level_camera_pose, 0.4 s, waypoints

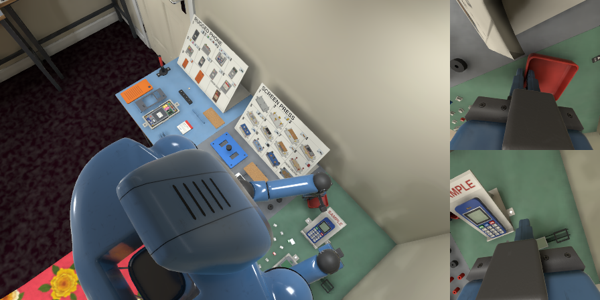R 436 1307 110, 38 91 18, 44 -1 -90, 0. L 383 1388 370, 0 100 0, 100 0 7, 11. Base. Camera 1407, 0 92 40, 100 0 0
R609827278538591518544499410000 L596847343500600500600500507011 B500500500

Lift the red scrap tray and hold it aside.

L596847343500600500600500507004
